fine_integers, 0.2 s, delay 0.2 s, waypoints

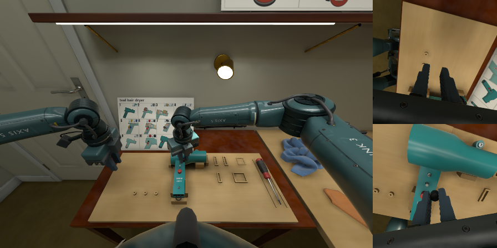R 436 12 855, 0 0 -100, 47 -88 0, 15. L 372 248 914, 0 -1 -100, 100 0 0, 20. Base. Head 0 38. Camera 116 0 1289, 79 0 -61, 0 -100 0
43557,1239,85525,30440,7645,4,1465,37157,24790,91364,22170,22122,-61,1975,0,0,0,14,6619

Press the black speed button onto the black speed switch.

43354,3038,83525,30338,8042,5,29,37105,24874,91391,22124,22314,7,1975,-1,6,0,19,6620
